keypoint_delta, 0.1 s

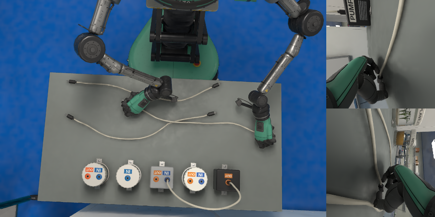R -131 1472 255, -66 68 31, -42 0 -91, 14, tips 16 26 107, 17 68 108, 6 43 74, -10 40 66, -21 39 60. L 477 1472 102, 69 68 -25, 35 -1 94, 14, tips 17 -26 106, 17 -67 108, 6 -43 74, -10 -40 66, -22 -39 60. Base. Camera 1474, 2 99 15, 100 -2 0

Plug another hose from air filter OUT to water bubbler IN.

R500501500500501501500501500t500500500i500500500m500500500r500500500l500500500 L501501500500501504497501496t500500500i500500501m500500499r500500500l500500500 B500500500
